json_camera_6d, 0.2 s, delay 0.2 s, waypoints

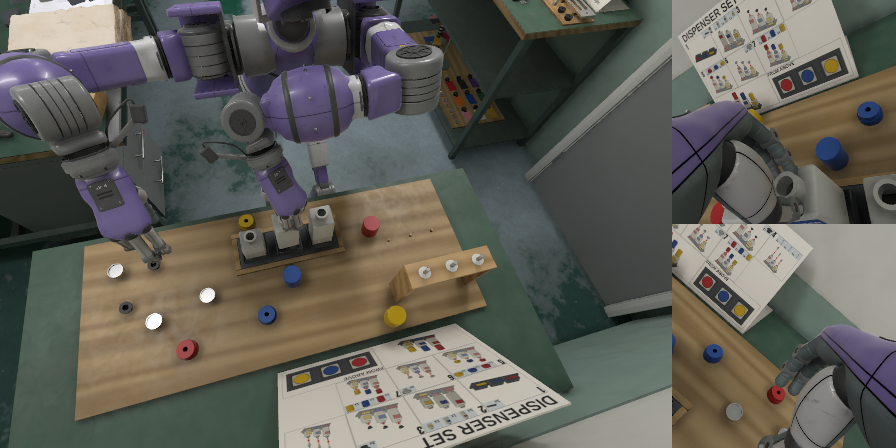R -309 17 551, -7 42 90, 42 83 -36, 50, tips 15 14 124, 24 79 125, 6 79 126, -10 40 66. L -108 -12 669, -6 41 91, -62 -73 29, 19, tips 15 -28 124, 24 -62 125, 6 -62 125, -10 -43 56. Base. Camera 766, 7 -42 -90
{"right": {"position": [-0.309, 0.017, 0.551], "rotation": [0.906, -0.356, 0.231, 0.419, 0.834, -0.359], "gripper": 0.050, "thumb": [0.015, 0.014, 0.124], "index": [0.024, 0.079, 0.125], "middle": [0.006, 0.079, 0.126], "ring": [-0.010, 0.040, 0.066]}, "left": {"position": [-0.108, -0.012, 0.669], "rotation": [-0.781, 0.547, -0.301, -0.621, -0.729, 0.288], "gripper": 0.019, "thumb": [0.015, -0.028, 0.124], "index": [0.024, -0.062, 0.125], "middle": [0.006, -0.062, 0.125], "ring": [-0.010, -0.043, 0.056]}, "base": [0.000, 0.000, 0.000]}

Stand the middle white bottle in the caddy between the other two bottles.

{"right": {"position": [-0.308, 0.017, 0.550], "rotation": [0.907, -0.353, 0.231, 0.417, 0.834, -0.361], "gripper": 0.050, "thumb": [0.015, 0.014, 0.124], "index": [0.024, 0.079, 0.125], "middle": [0.006, 0.079, 0.125], "ring": [-0.010, 0.041, 0.066]}, "left": {"position": [-0.107, -0.010, 0.670], "rotation": [-0.803, 0.526, -0.280, -0.593, -0.749, 0.295], "gripper": 0.005, "thumb": [0.017, -0.048, 0.117], "index": [0.022, -0.052, 0.121], "middle": [0.006, -0.051, 0.120], "ring": [-0.010, -0.042, 0.057]}, "base": [0.000, 0.000, 0.000]}
